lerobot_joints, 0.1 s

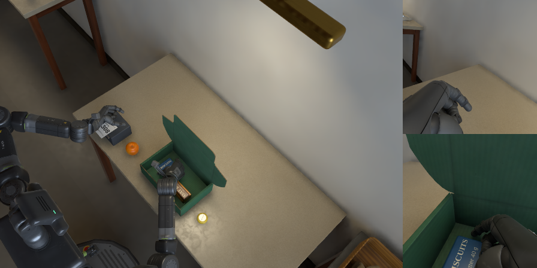R joints 54 10 -52 82 33 -59 64, 587 81 21, -1 57 -82, 100 2 0, 63, tips 15 -7 125, 15 98 125, 6 44 68, -10 40 60, -22 41 54. L joints 102 78 -105 125 25 -61 149, 537 343 171, 71 -40 -58, -49 -87 0, 31, tips 15 -15 124, 15 -78 125, 7 -44 74, -10 -40 66, -21 -39 60. Torso joints 247. Base. Camera 169 -504 1568, 36 35 -86, 75 -65 6
{"right_j1.pos": 53.9, "right_j2.pos": 10.3, "right_j3.pos": -52.0, "right_j4.pos": 82.5, "right_j5.pos": 32.9, "right_j6.pos": -58.7, "right_j7.pos": 63.9, "right_grip.pos": 66, "right_thumb_x.pos": 15.0, "right_thumb_y.pos": -7.0, "right_thumb_z.pos": 124.6, "right_index_x.pos": 14.9, "right_index_y.pos": 98.5, "right_index_z.pos": 125.4, "right_middle_x.pos": 6.3, "right_middle_y.pos": 43.7, "right_middle_z.pos": 68.4, "right_ring_x.pos": -9.6, "right_ring_y.pos": 40.3, "right_ring_z.pos": 60.3, "right_little_x.pos": -22.2, "right_little_y.pos": 41.1, "right_little_z.pos": 54.3, "left_j1.pos": 102.1, "left_j2.pos": 78.2, "left_j3.pos": -104.6, "left_j4.pos": 125.4, "left_j5.pos": 24.6, "left_j6.pos": -60.6, "left_j7.pos": 149.0, "left_grip.pos": 32, "left_thumb_x.pos": 15.1, "left_thumb_y.pos": -15.1, "left_thumb_z.pos": 124.3, "left_index_x.pos": 15.4, "left_index_y.pos": -78.2, "left_index_z.pos": 125.2, "left_middle_x.pos": 6.6, "left_middle_y.pos": -43.6, "left_middle_z.pos": 74.2, "left_ring_x.pos": -10.1, "left_ring_y.pos": -40.1, "left_ring_z.pos": 66.1, "left_little_x.pos": -21.4, "left_little_y.pos": -38.9, "left_little_z.pos": 59.9, "t1.pos": 246.6, "forward.pos": 0.0, "left.pos": 0.0, "turn_left.pos": 0.0}

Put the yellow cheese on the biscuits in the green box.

{"right_j1.pos": 54.4, "right_j2.pos": 10.3, "right_j3.pos": -51.8, "right_j4.pos": 83.1, "right_j5.pos": 33.2, "right_j6.pos": -59.7, "right_j7.pos": 64.1, "right_grip.pos": 64, "right_thumb_x.pos": 14.8, "right_thumb_y.pos": -5.2, "right_thumb_z.pos": 124.5, "right_index_x.pos": 14.9, "right_index_y.pos": 98.6, "right_index_z.pos": 125.5, "right_middle_x.pos": 6.3, "right_middle_y.pos": 43.8, "right_middle_z.pos": 73.8, "right_ring_x.pos": -9.6, "right_ring_y.pos": 40.5, "right_ring_z.pos": 61.9, "right_little_x.pos": -21.3, "right_little_y.pos": 39.4, "right_little_z.pos": 58.0, "left_j1.pos": 102.1, "left_j2.pos": 78.2, "left_j3.pos": -104.6, "left_j4.pos": 125.4, "left_j5.pos": 24.6, "left_j6.pos": -60.6, "left_j7.pos": 149.0, "left_grip.pos": 32, "left_thumb_x.pos": 15.1, "left_thumb_y.pos": -14.7, "left_thumb_z.pos": 124.3, "left_index_x.pos": 15.3, "left_index_y.pos": -78.9, "left_index_z.pos": 125.3, "left_middle_x.pos": 6.6, "left_middle_y.pos": -43.6, "left_middle_z.pos": 74.2, "left_ring_x.pos": -10.2, "left_ring_y.pos": -40.5, "left_ring_z.pos": 65.7, "left_little_x.pos": -21.2, "left_little_y.pos": -38.7, "left_little_z.pos": 59.3, "t1.pos": 246.6, "forward.pos": 0.0, "left.pos": 0.0, "turn_left.pos": 0.0}
